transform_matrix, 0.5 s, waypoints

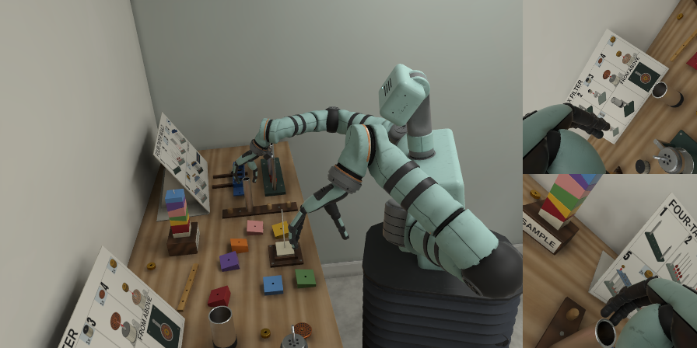R 601 -141 1014, 0 0 -100, 99 12 0, 40, tips 12 13 105, 20 65 105, 5 65 105. L 247 420 1222, -9 20 -98, -93 -37 1, 81, tips 13 10 103, 18 -89 104, 3 -90 105. Base. Camera 120 1108 1748, 28 -83 -47, -96 -28 -9
right matrix: -0.116 0.993 -0.004 0.601 0.993 0.116 0.002 -0.141 0.002 -0.004 -1.000 1.014; gripper: 0.040; thumb: 0.012 0.013 0.105; index: 0.020 0.065 0.105; middle: 0.005 0.065 0.105
left matrix: 0.357 -0.930 -0.087 0.247 -0.909 -0.367 0.196 0.420 -0.214 0.010 -0.977 1.222; gripper: 0.081; thumb: 0.013 0.010 0.103; index: 0.018 -0.089 0.104; middle: 0.003 -0.090 0.105
base: 0.000 0.000 0.000

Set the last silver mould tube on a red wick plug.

right matrix: -0.127 0.992 -0.004 0.601 0.992 0.127 0.003 -0.141 0.004 -0.003 -1.000 1.014; gripper: 0.026; thumb: 0.012 0.021 0.105; index: 0.020 0.058 0.105; middle: 0.005 0.058 0.105
left matrix: 0.357 -0.930 -0.087 0.247 -0.909 -0.367 0.196 0.420 -0.215 0.009 -0.977 1.222
base: 0.000 0.000 -0.001
